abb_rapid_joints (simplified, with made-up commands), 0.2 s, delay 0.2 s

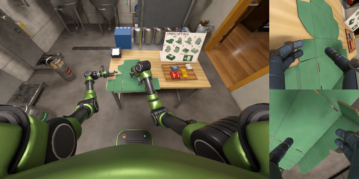R joints -19 20 101 16 -84 158, 584 -13 111, 0 0 -100, -71 -71 0, 90, tips 0 -54 145, 12 53 146, -12 53 146. L joints 19 30 52 90 -94 53, 705 203 64, 50 -66 -56, -19 -71 68, 45, tips 0 32 146, 12 -31 147, -12 -31 147. Torso joints 593. Base. Camera 101 2 782, 50 0 -87, -1 -100 0
T_ROB_R: MoveAbsJ [-19.2,19.9,100.5,16.3,-83.7,157.6], v10, fine, tool0;
T_ROB_R: g_MoveTo 89.9;
T_ROB_R: Set_thumb [0.0,-54.5,145.1];
T_ROB_R: Set_index [11.5,52.5,146.2];
T_ROB_R: Set_middle [-11.5,52.5,146.2];
T_ROB_L: MoveAbsJ [18.9,29.8,52.0,90.0,-93.5,52.8], v10, fine, tool0;
T_ROB_L: g_MoveTo 45.5;
T_ROB_L: Set_thumb [0.0,31.8,145.7];
T_ROB_L: Set_index [11.5,-30.7,146.7];
T_ROB_L: Set_middle [-11.5,-30.7,146.7];
Set_torso [593.4];
Set_base [0.0,0.0,0.0];

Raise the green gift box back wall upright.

T_ROB_R: MoveAbsJ [-19.4,19.7,100.7,16.1,-83.2,158.0], v10, fine, tool0;
T_ROB_R: g_MoveTo 90.3;
T_ROB_R: Set_thumb [0.0,-54.2,145.1];
T_ROB_R: Set_index [11.5,52.7,146.1];
T_ROB_R: Set_middle [-11.5,52.7,146.1];
T_ROB_L: MoveAbsJ [18.7,30.4,48.8,90.2,-93.2,50.1], v80, fine, tool0;
T_ROB_L: Set_thumb [0.0,31.9,146.0];
T_ROB_L: Set_index [11.5,-30.1,147.1];
T_ROB_L: Set_middle [-11.5,-30.1,147.1];
